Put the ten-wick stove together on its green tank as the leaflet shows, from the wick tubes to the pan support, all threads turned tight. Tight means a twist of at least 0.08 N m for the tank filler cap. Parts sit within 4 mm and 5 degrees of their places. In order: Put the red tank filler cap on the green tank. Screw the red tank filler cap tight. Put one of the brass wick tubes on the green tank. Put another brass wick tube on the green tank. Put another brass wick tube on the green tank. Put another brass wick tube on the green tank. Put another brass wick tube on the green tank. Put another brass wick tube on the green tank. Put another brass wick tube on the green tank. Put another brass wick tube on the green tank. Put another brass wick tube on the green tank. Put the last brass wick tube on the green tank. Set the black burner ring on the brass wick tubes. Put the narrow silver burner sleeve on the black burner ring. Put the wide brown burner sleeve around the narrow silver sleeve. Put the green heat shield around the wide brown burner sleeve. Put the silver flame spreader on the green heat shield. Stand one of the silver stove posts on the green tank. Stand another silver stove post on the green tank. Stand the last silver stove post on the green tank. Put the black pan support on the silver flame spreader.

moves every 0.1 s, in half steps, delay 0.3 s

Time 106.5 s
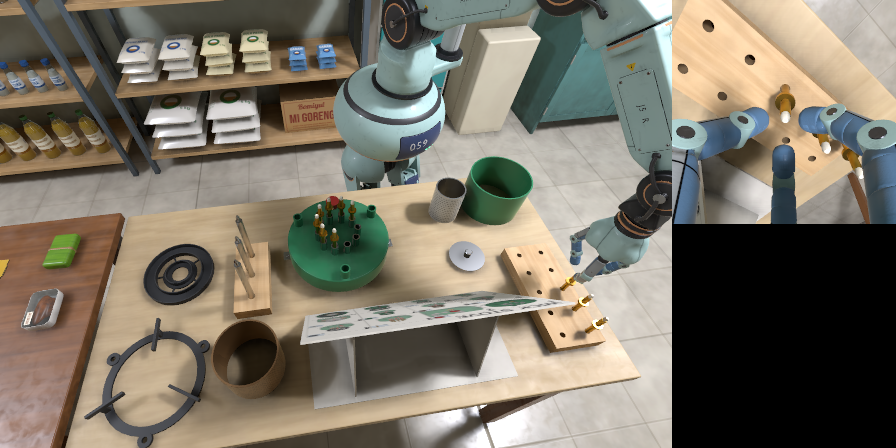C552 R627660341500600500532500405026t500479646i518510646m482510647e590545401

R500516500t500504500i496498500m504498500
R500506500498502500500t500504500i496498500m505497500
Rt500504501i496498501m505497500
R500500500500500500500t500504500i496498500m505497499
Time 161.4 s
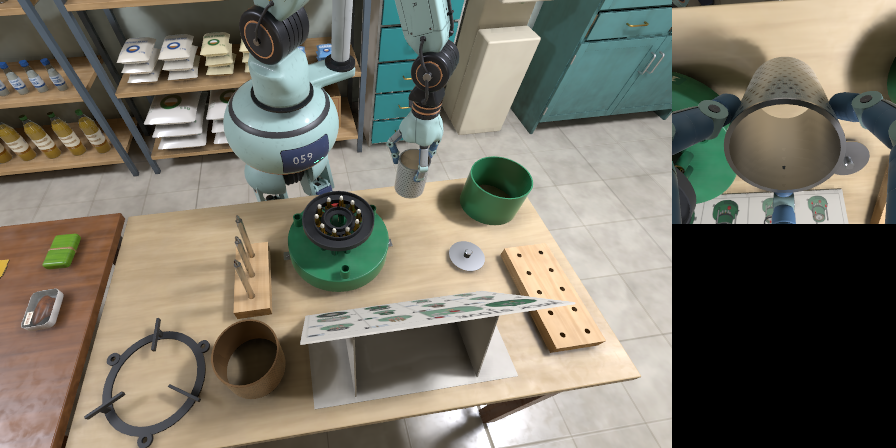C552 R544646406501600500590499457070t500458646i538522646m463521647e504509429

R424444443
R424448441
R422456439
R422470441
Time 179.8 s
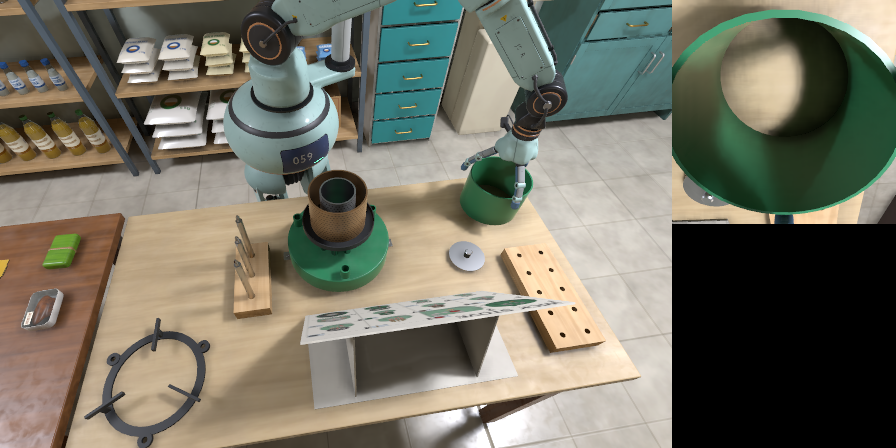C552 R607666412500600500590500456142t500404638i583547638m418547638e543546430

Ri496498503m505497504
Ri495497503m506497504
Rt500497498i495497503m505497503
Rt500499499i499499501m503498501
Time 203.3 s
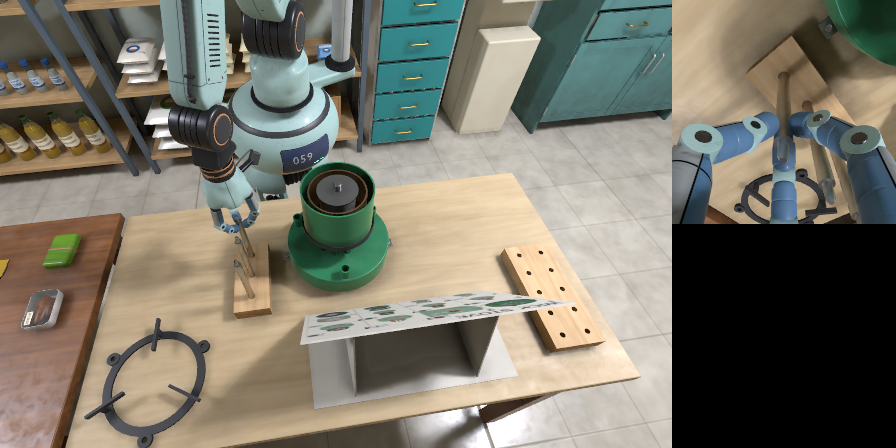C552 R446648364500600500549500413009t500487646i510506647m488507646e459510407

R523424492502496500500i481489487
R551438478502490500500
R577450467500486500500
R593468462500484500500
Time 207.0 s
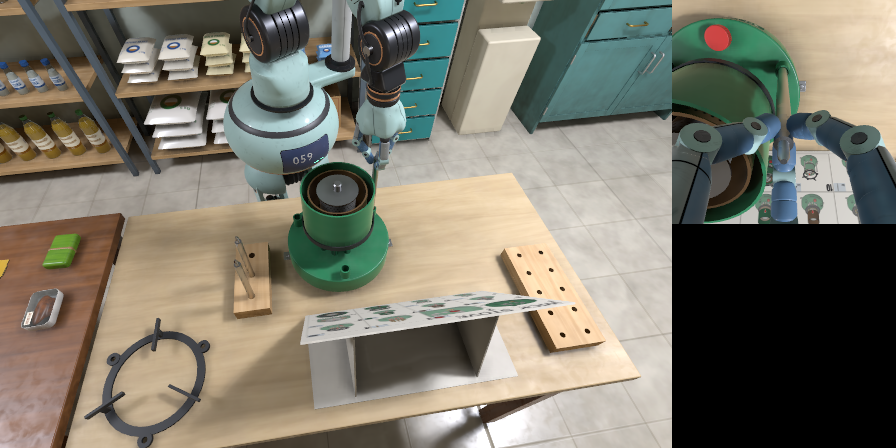C552 R521628390501600501593499464008t500488646i510505646m489506646e483500434

R500510500
R500510500
R500510500
R500510500
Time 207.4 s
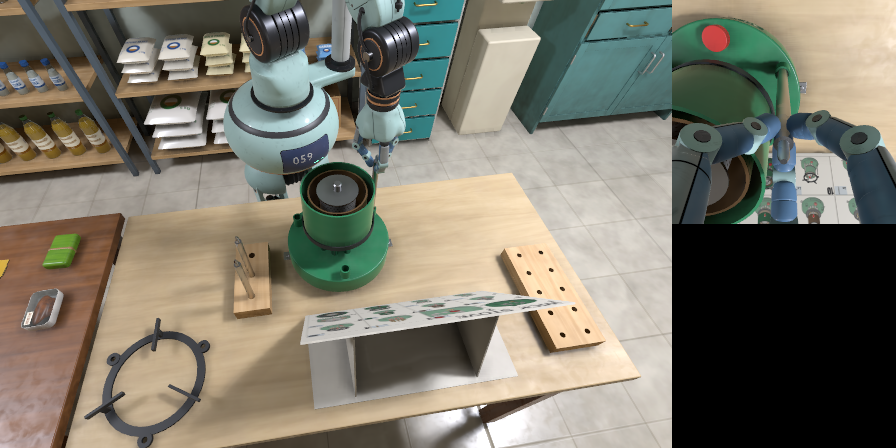C552 R521631390501600501593499464008t500488646i510505646m489506646e484501432

R500508500
R500508500
R500510500
hold
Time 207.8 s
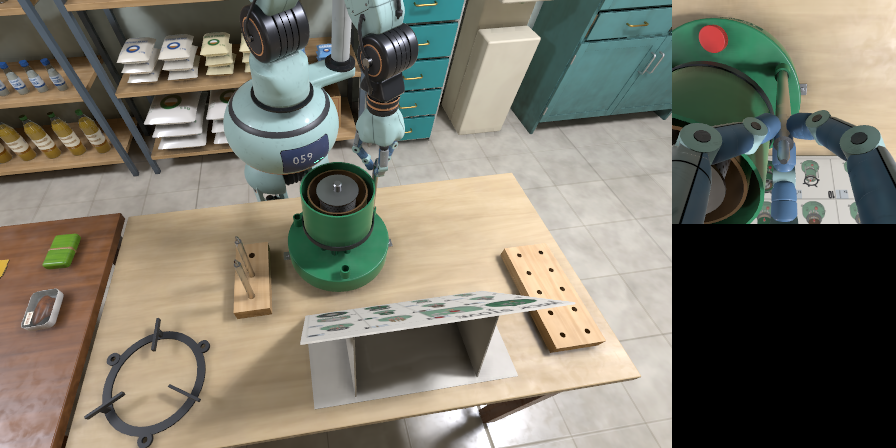C552 R521633390501600501593499464008t500488646i510505646m489506646e485501431

hold
hold
Rt500507497i490495495m510494495
R500500500500502500500t500501500i499500500m501500500
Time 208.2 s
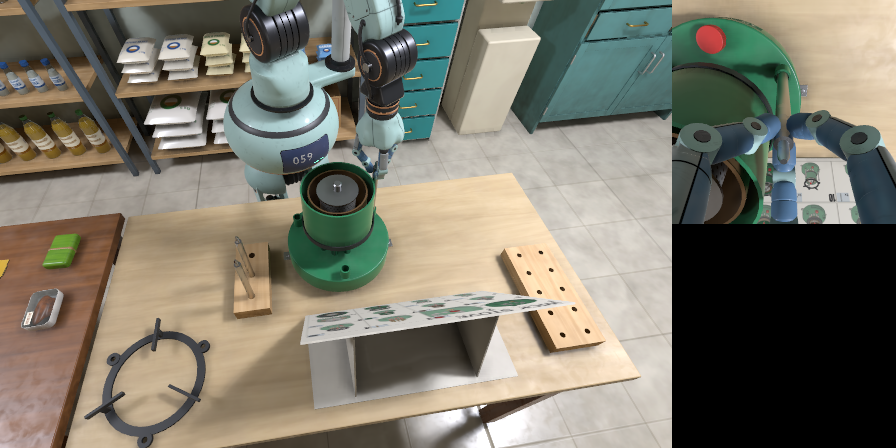C552 R521635390501600501593499464008t500488646i510505646m489506646e486502430

Rt500498500i502501500m498501500
R500496500500500500500t500496499i503502499m497502499
R500472502500498500500t500490499i510506499m492505499
R500446500t500490500i510506500m491505500
R496436499500502500500t500494501i507504501m494503501
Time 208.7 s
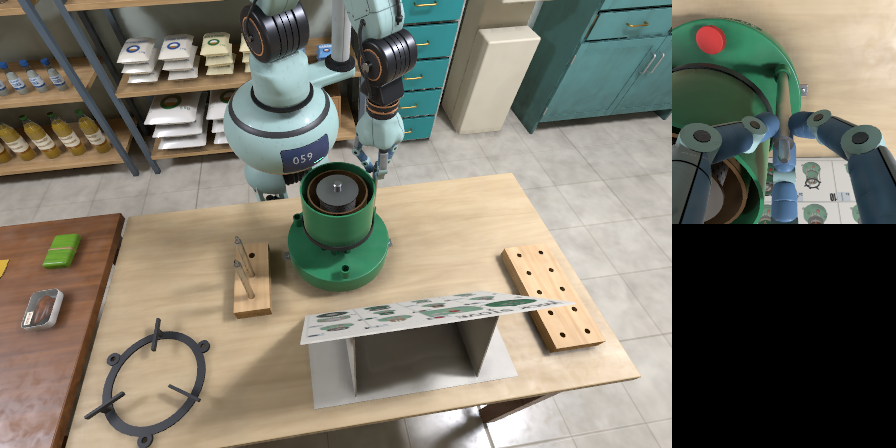C552 R521634390501600500593499463011t500487646i511506647m488508647e486502430

R489438494500504500500
R472452483500512502500
R452472472500520502500
R434490461500528500500
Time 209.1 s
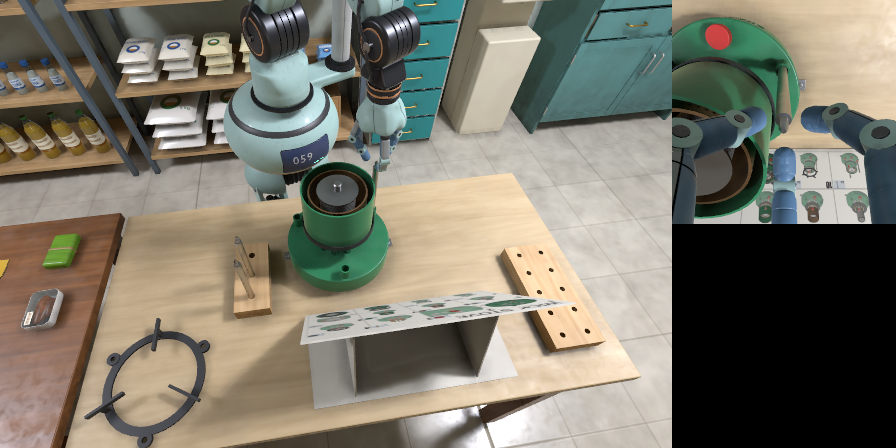C552 R520625390501600500593499463031t500477646i520512646m480512646e481499436

R421502456500532500500
R414510453500534502500
R414514453498536502500
R418514452498536502500
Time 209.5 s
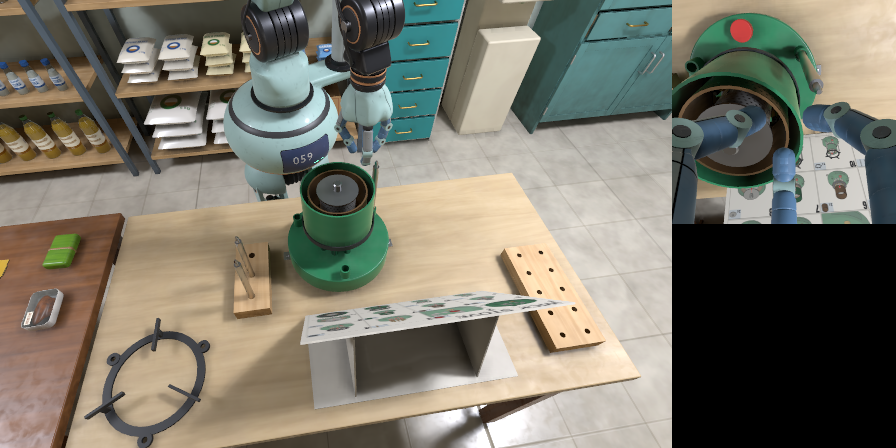C552 R511618385501600500587499450032t500476646i521512647m479512646e475497440

R414514453498536502500
R416514453498534502500
R414514453500536502500
R414514453500536502500
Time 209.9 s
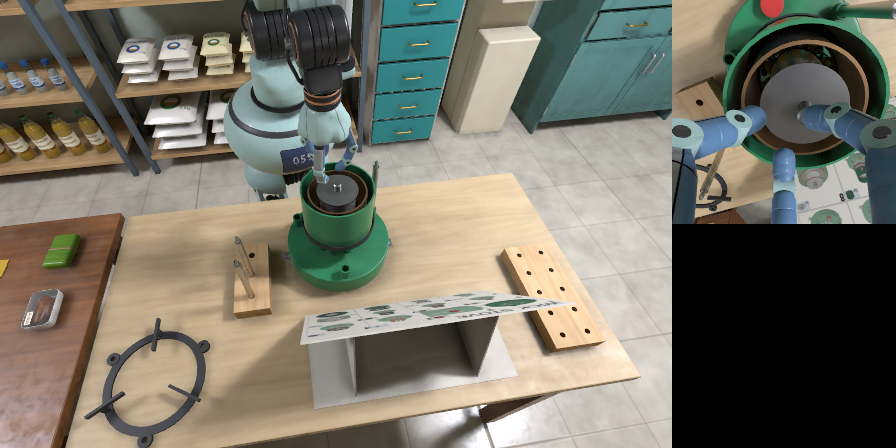C552 R492620374501600500570499429032t500476646i521512647m479512646e473498436

R414516451499536504500
R416520451499534504500
R416524453498534502500
R419536456498534502500
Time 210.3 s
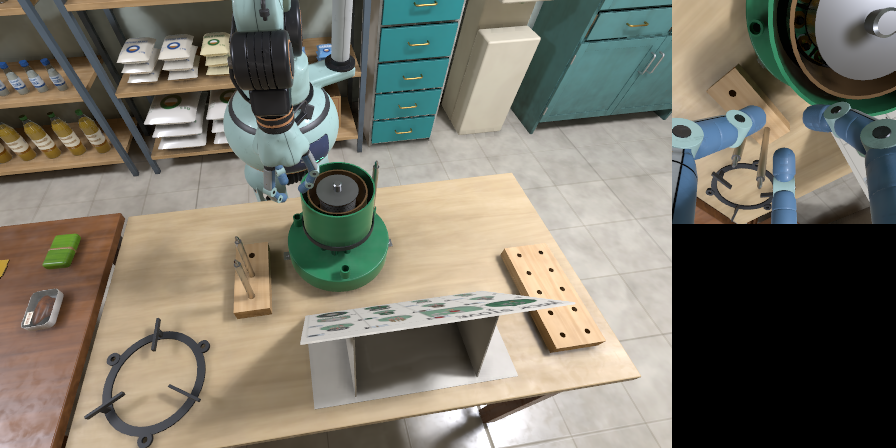C552 R473623364501600501549500413032t500476646i521512647m479512646e470500427

R432544462498528502500
R454548474500518502500
R475544484500510502500
R493526493498504502500
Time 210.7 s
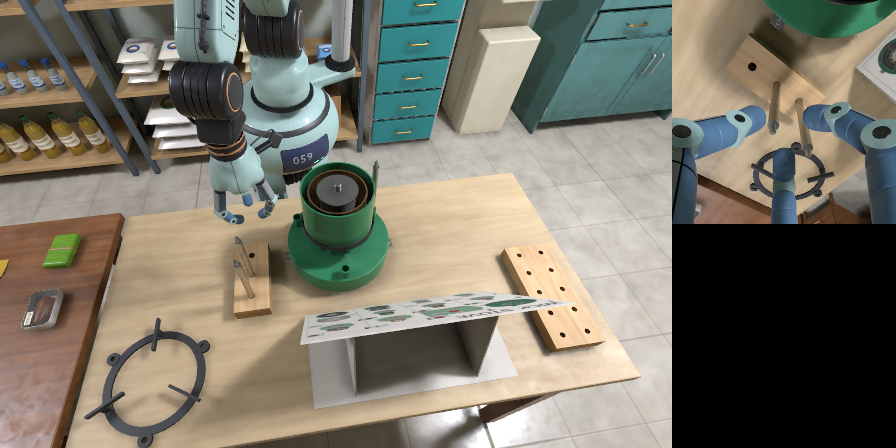C552 R455628354501600500525500403032t500476646i521512647m479512646e464505416

hold
R500502502
hold
R500504500t500504500i495497500m504498500
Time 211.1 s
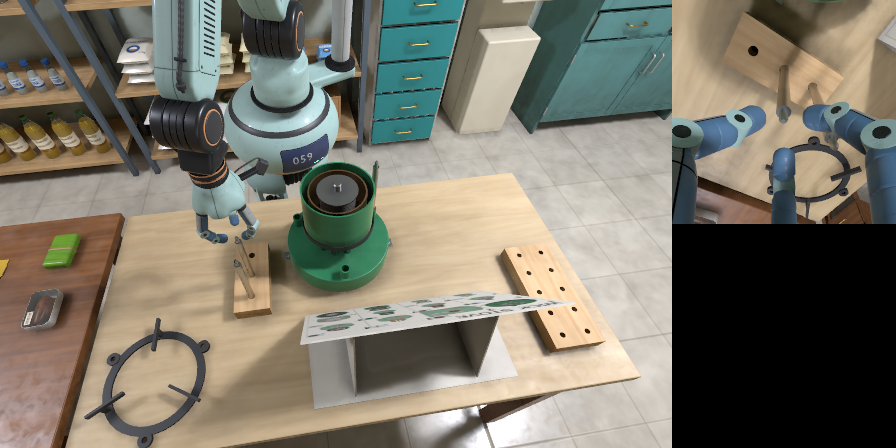C552 R448637350500600500516500401032t500476646i521512647m479512646e461509407

R500524500
R498544502t500504500i495497500m504498500
R498548500t500504500i495497500m504497500
R498540500t500504500i495497500m504497500
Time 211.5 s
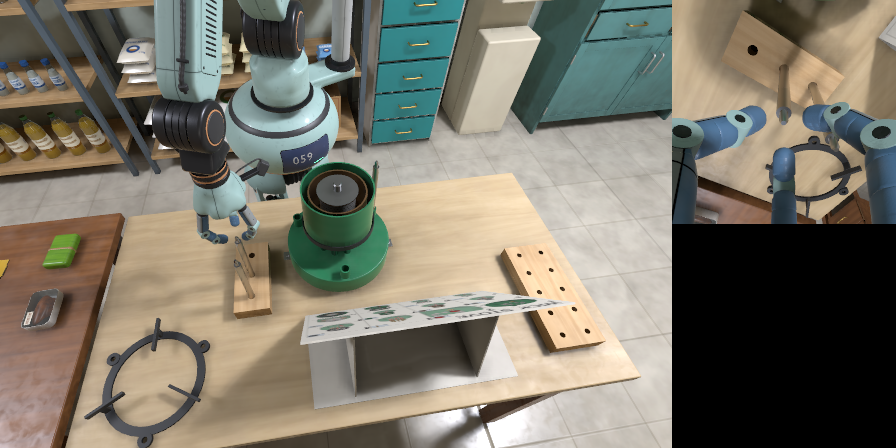C552 R448637350499600500516500401030t500477646i520512647m480512647e461510407

R500522500t500504500i495497499m504497500
R500506500500502500500t500504500i495497499m504498500
R500500500t500504500i495497500m505498500
Rt500502500i499500500m501500500
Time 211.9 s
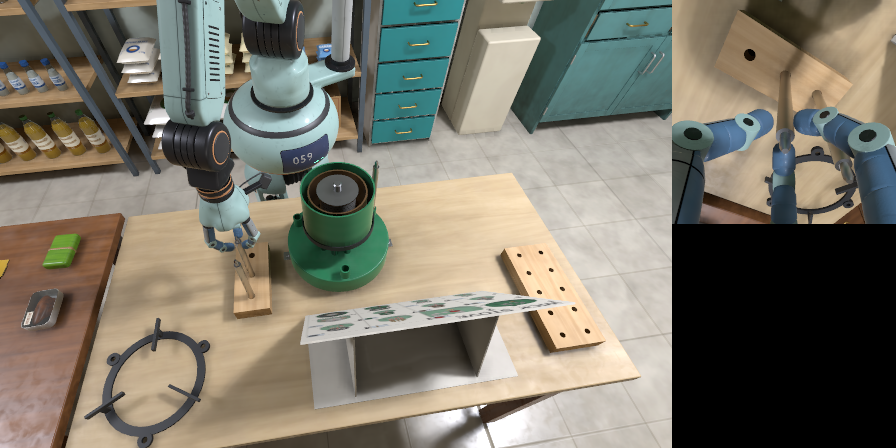C552 R448647351499600500516500401017t500483646i514508647m485509647e460514401

Rt500505497i493496495m508495495
R500496502t500511494i485491490m515491490
R500470502t500515491i480488486m520488486
R502442500i481489487m519489487
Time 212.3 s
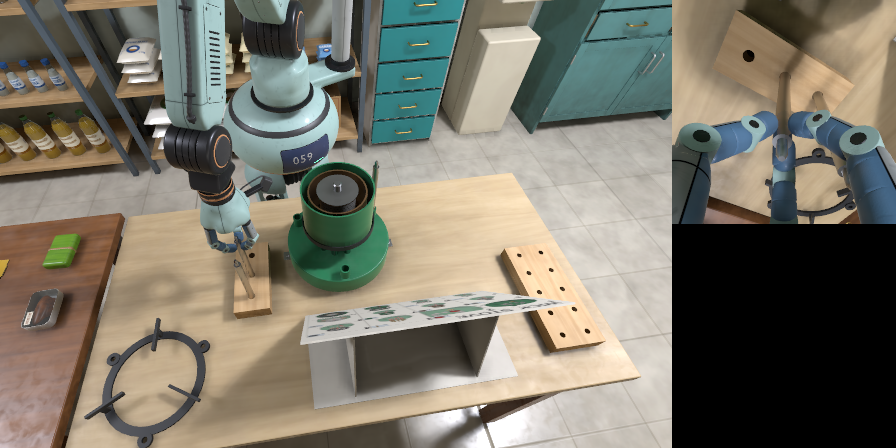C552 R448648351499600500515500401011t500486647i511506648m487507648e460514401

R512428498500504500500i482490488
R526432497500512500500t500514493
R544448494500524500500
R559460491500532500500
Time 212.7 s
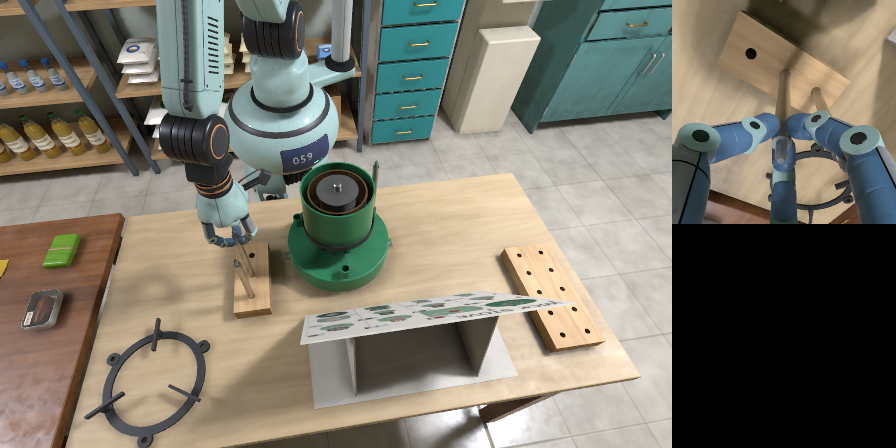C552 R448641351499600500515500401008t500488645i509505646m489507646e460511405

R568474491500536498500
R570484493500538498500
R570490491500538500500
R570490491500536500500
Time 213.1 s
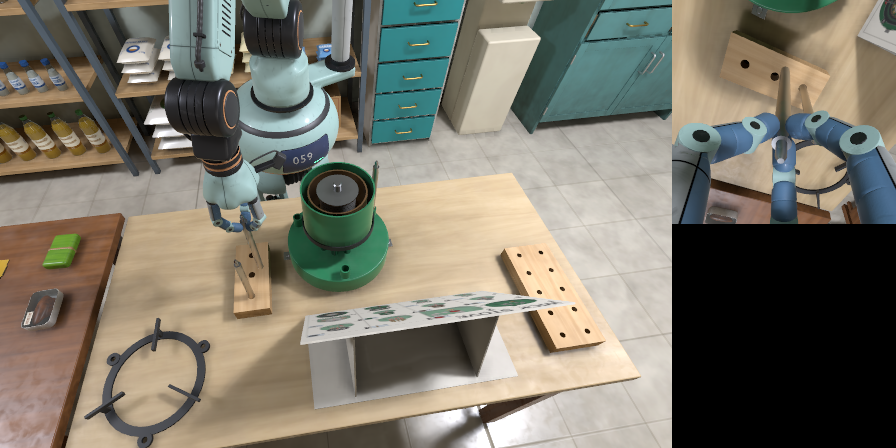C552 R457629350499600500499500400008t500488646i509505646m489507646e465506413

R568492491500536498500
R568492493500536498500
R570492493502538498500
R570494491500538498500
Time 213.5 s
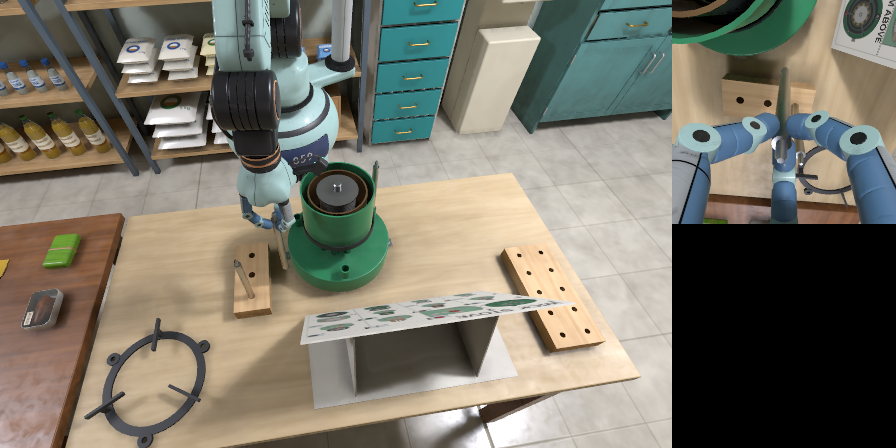C552 R472626348499600499471499404008t500488646i509505646m489507646e471506414

R570494491500538500500
R568494493500536500500
R558496495500530498500
R547498499500526498500i482491488m518488488
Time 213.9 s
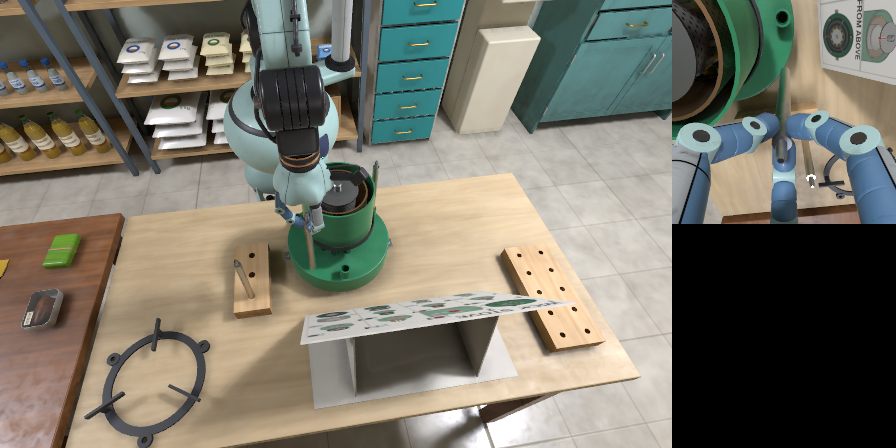C552 R487625346500600500446499416008t500488646i509505646m489507646e476507413

R532508506500520498500
R519516513500514500500
R506512511
hold
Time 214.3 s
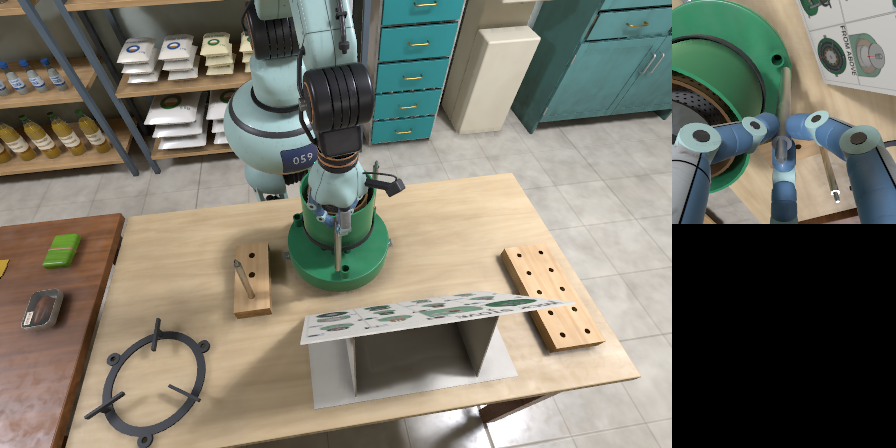C552 R500624345500600500427499432008t500488646i509505646m489507646e481508412

hold
hold
hold
R499502496504500497500
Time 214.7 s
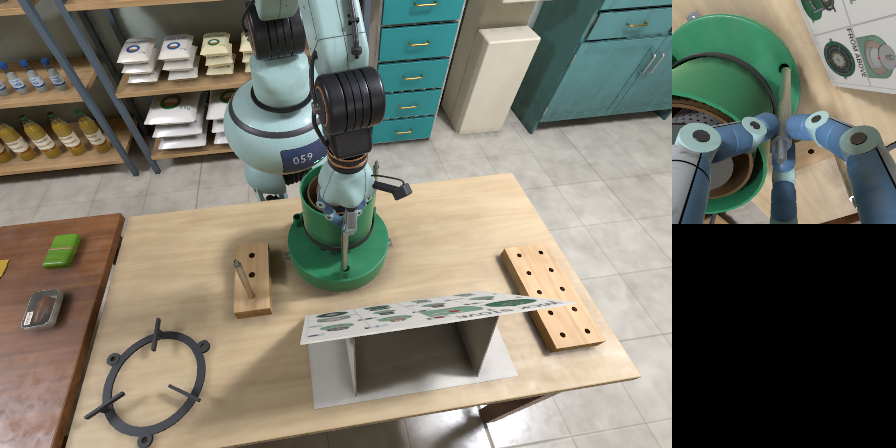C552 R503626347499600500423499436008t500488646i509505646m489506646e482509412

R499506494506500497500
R501508494504500497500
R502508498
R500510502
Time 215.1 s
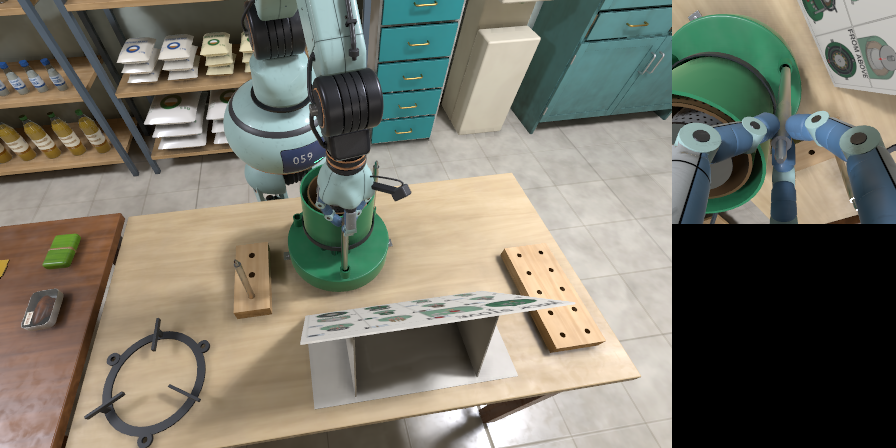C552 R503627346501600501423501436008t500488646i509505646m489506646e482509411

R500510502
R500510500
R500510500
R500510500
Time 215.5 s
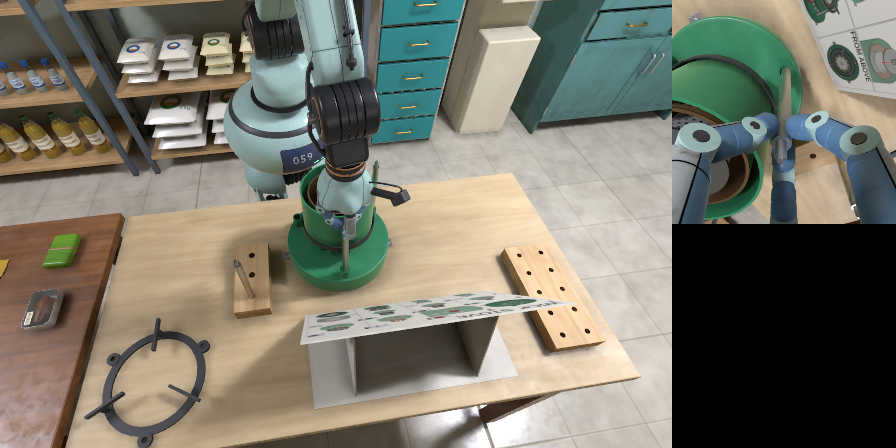C552 R503629346501600502423503436008t500488646i509505646m489506646e482510409

R500508500
R500508500
R500510500
R500510500
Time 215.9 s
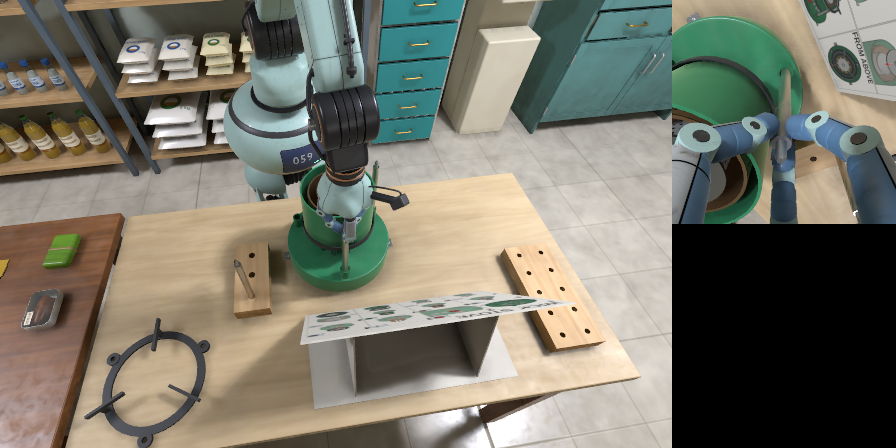C552 R503631346501600502423503436008t500488646i509505646m489506646e482511408

R500510500
R500508500
R500508500
hold
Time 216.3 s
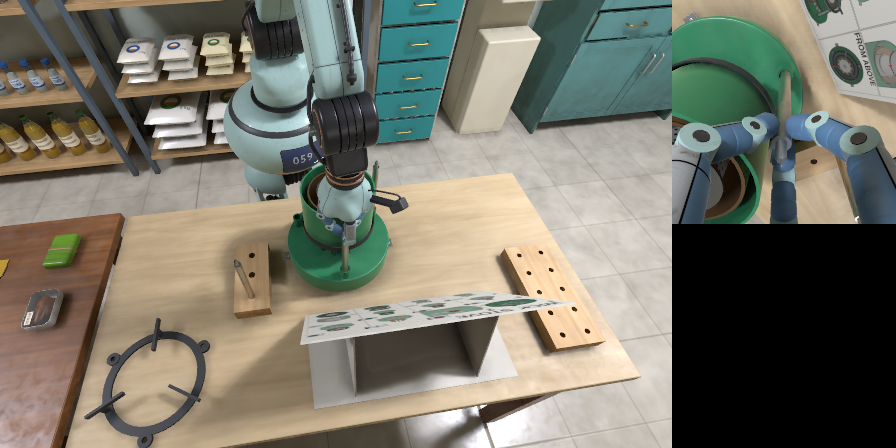C552 R503633346501600502423503436008t500488646i509505646m489506646e483512407

R500502500
R500500500
hold
hold
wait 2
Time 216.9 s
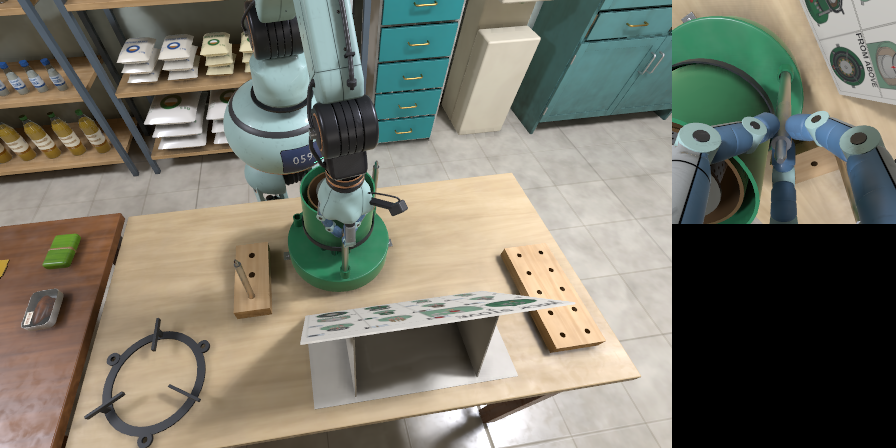C552 R503634346501600502423503436008t500488646i509505646m488506646e483513406

hold
Rt500508496i490495494m510493494
R500500500500502500500t500501500i499499500m501499500
Rt500498500i502501500m498501500
R500496500500500500500t500496500i503502500m497502500
R500472500500498500500t500491500i509506500m493504500
R498442500t500490500i510506500m492505500
R494434499500498500500t500494500m495503500
R487438498500492500500
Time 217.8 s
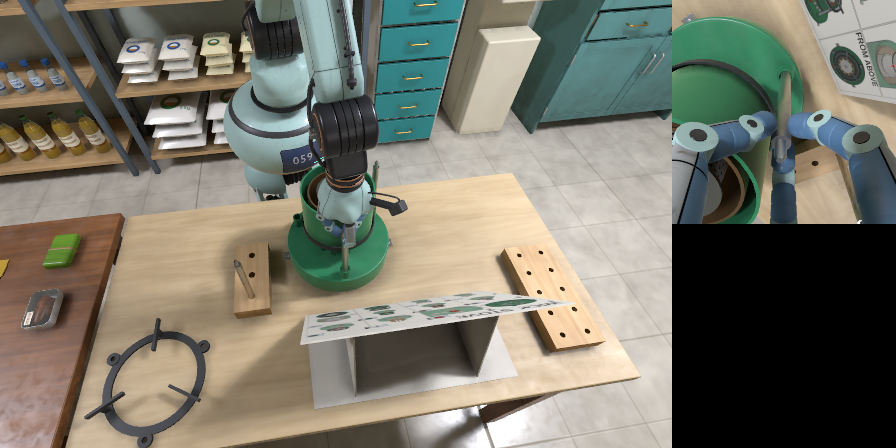C552 R503634346501600502423503437013t500485646i511506646m486508646e483512406

R473460495500482500500
R455482490500474502500
R441500489500468502500
R437512489500466500500
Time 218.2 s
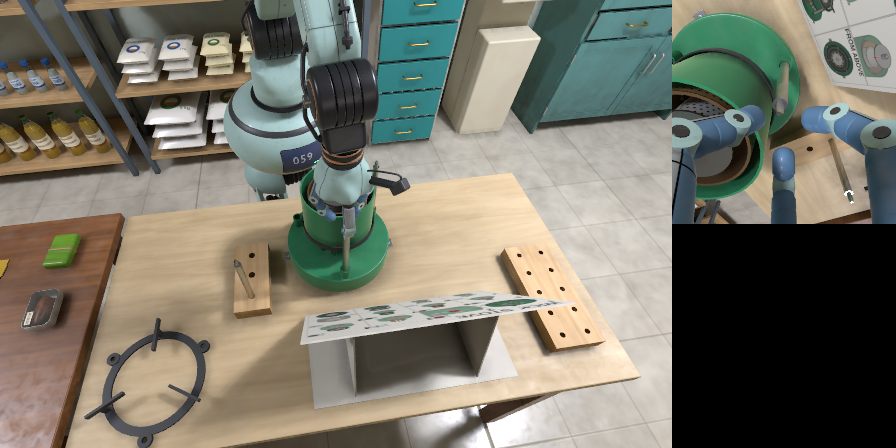C552 R501621346501600502425502434031t500476646i520512646m480512646e480508413

R435518490500464500500
R435520488498462500500
R435520488498462500500
R435520490498464502500
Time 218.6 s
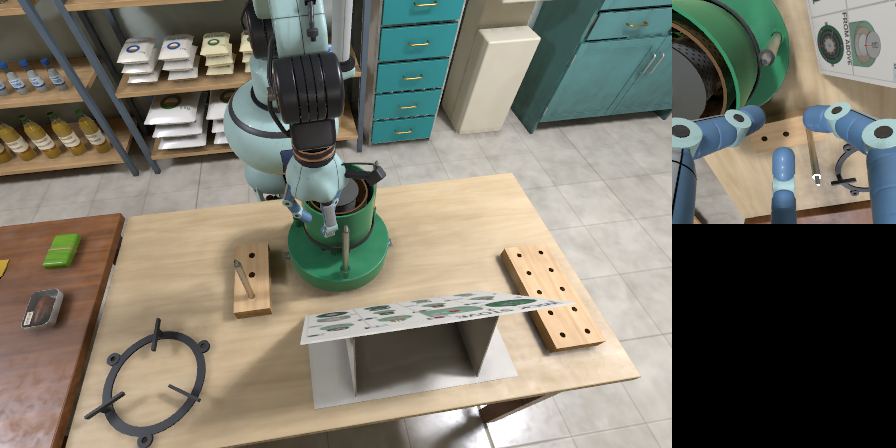C552 R490620344501600502441502419032t500476646i521512646m480512646e476507413

R437520489498464502500
R435522488498462500500
R435522488498462500500
R435524488498464500500
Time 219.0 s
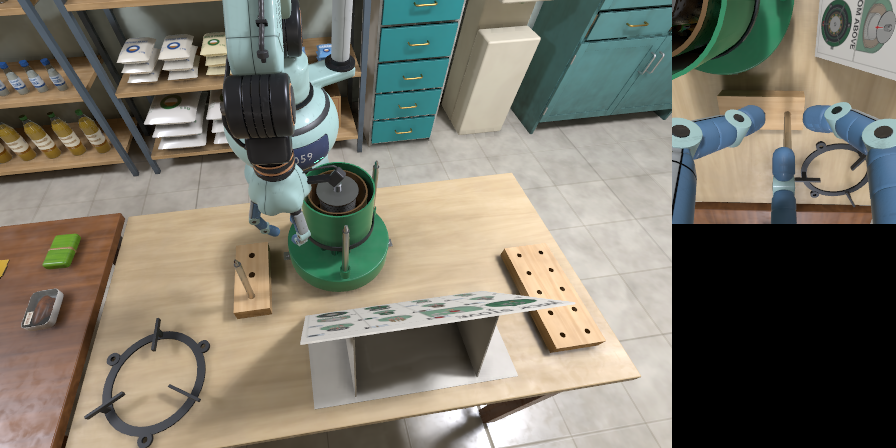C552 R475624341500600501466501406032t500476646i521512646m480512646e472508410

R437528489500464500500
R439532491500464500500
R451534491498472502500
R466532494498482502500
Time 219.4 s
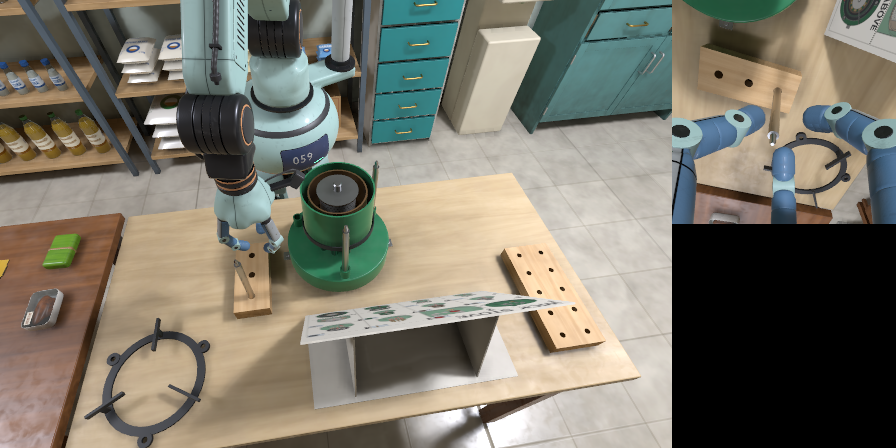C552 R461629339500600500494500400032t500476646i521512646m480512646e466511406

R483520497498490500500
hold
R500500500
hold
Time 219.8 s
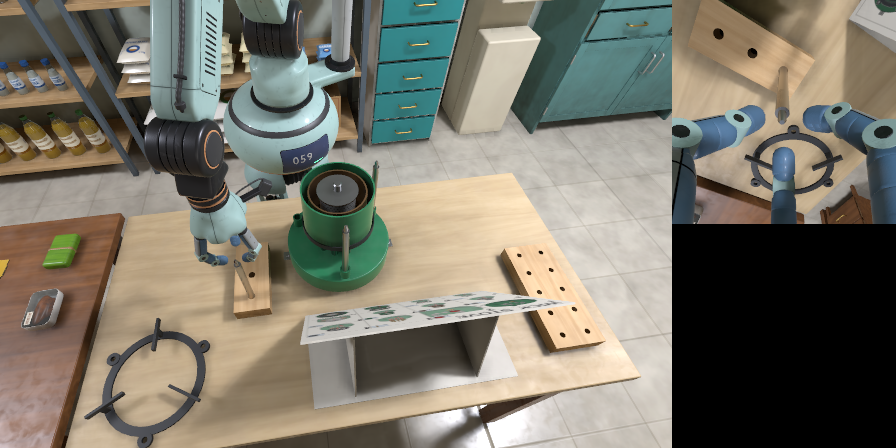C552 R450636337500600500515500401032t500476646i521512646m480512646e461514400

R500504500t500504500i497498500m504498500
R500524500
R500544500t500504500m504498500
R500548500t500504500i497498500m504498500
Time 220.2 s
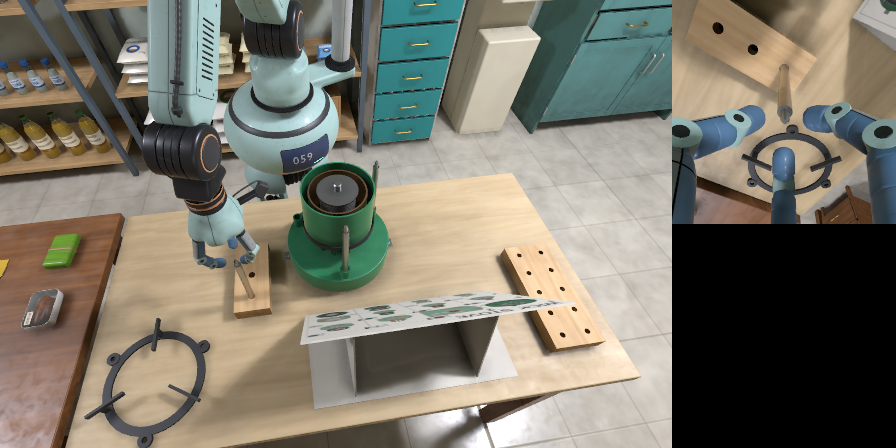C552 R449637337500600500517500401032t500476646i521512646m480512646e461515400

R500540500t500504500i497498500m504498500
R500524500t500504500i497498500m504498500
Rt500504500i497498500m504498500
Rt500504500i497498500m504497500
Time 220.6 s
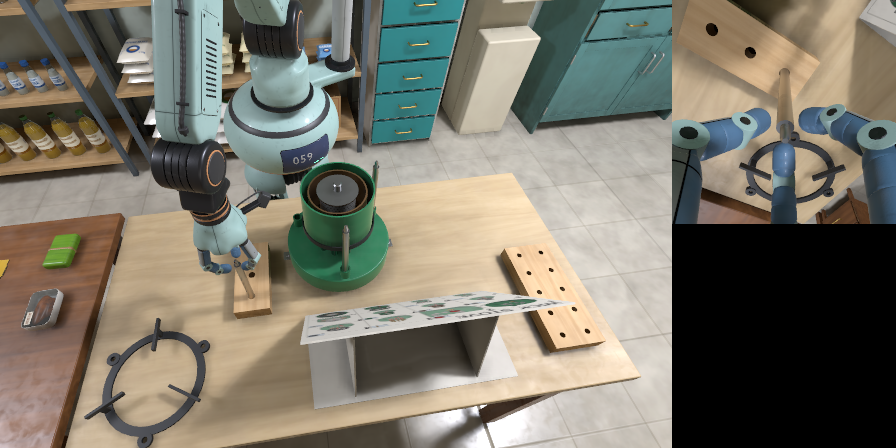C552 R449645337500600500517500401022t500481646i518510646m484509647e460518396

Rt500504500i497498500m504497500
Rt500504500i496498500m505497500
Rt500503498i496498498m505497497
Rt500508495i489493493m512493492
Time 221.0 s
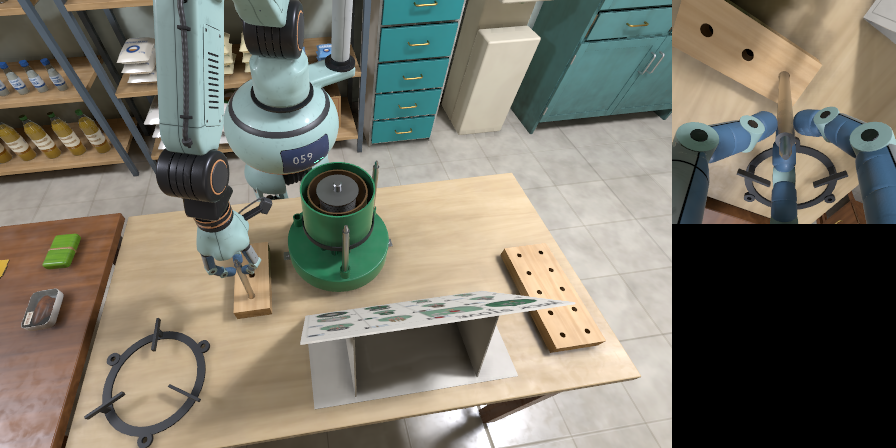C552 R449648337500600500517500401013t500486646i514508646m488507647e460520394

R500496500t500514492i482489488m519490487
R500472500t500515492i481489488m519490487
R500446502t500514492i481490488
R503438506500496500500
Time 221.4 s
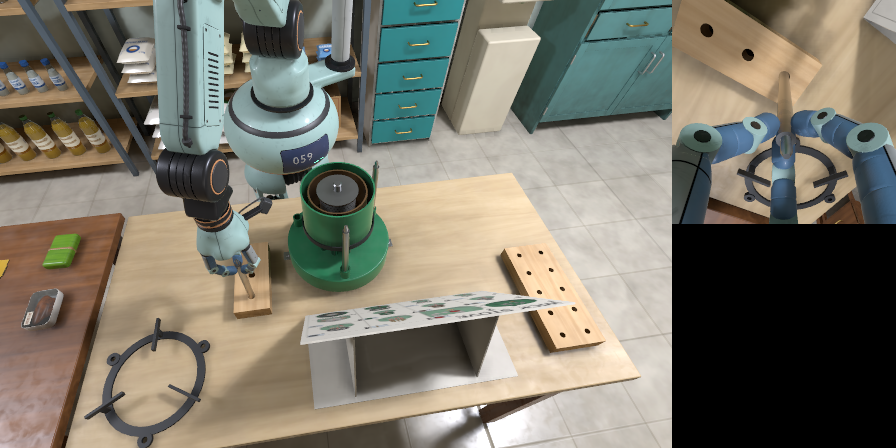C552 R449648337500600500517500401009t500488646i513507646m491505646e460520394

R506444513502492502500
R515458528502484502500t500513493
R522470543500474500500
R528478552500468500500
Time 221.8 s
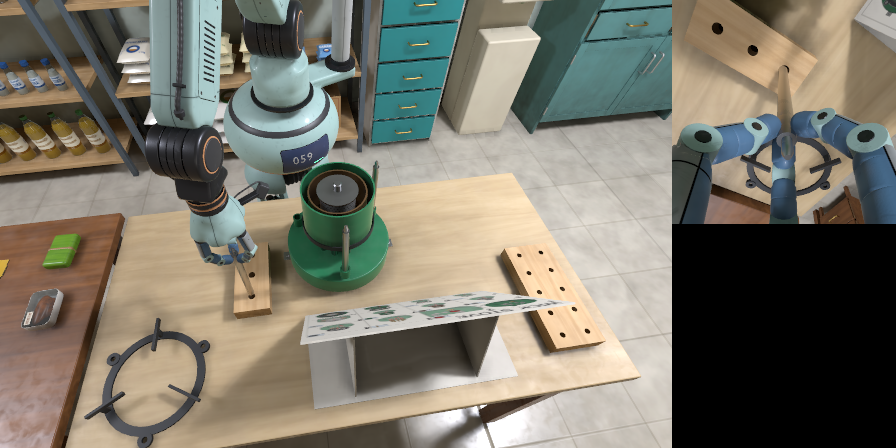C552 R450637338500600499519500402008t500489645i512507646m491505646e461515400

R529484558502466500500
R529488558502464500500
R531488557502464500500
R531488557502466500500
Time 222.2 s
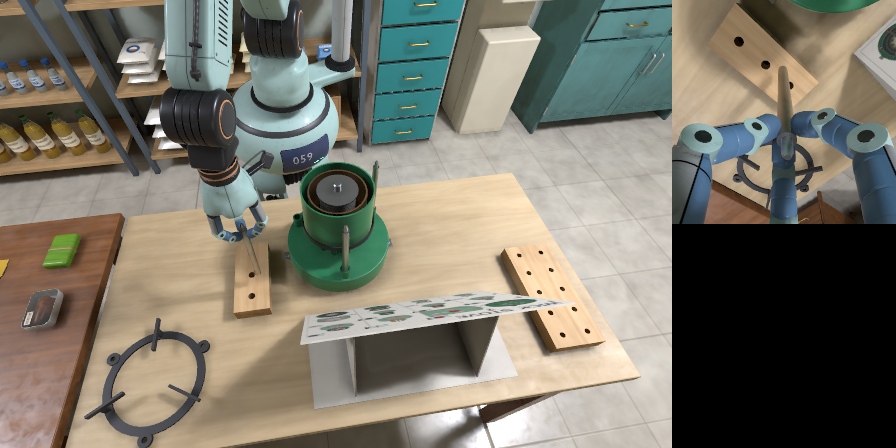C552 R455631347499600500538500407008t500489645i512507646m491505646e464508409

R529488556500466498500
R529488558500464498500
R531488557502464500500
R531488557502464500500
